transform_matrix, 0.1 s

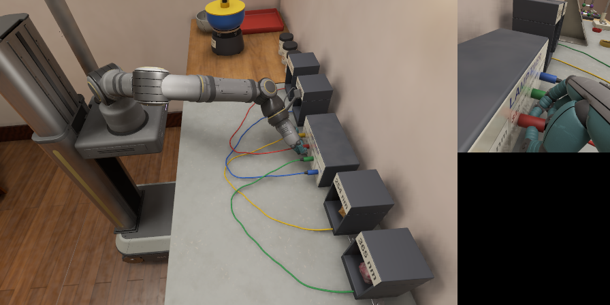R 646 -211 32, 60 -5 -79, -7 -100 0, 2, tips 11 27 89, 16 46 92, 5 38 53. Base. Camera 419 -711 631, -1 65 -76, 100 -6 -6
matrix: 0.793 -0.074 0.605 0.646 -0.059 -0.997 -0.045 -0.211 0.607 0.000 -0.795 0.032; gripper: 0.002; thumb: 0.011 0.027 0.089; index: 0.016 0.046 0.092; middle: 0.005 0.038 0.053
base: 0.000 0.000 0.000

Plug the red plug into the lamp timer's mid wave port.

matrix: 0.794 -0.060 0.605 0.644 -0.048 -0.998 -0.037 -0.209 0.606 0.000 -0.795 0.032; gripper: 0.000; thumb: 0.017 0.043 0.081; index: 0.020 0.028 0.078
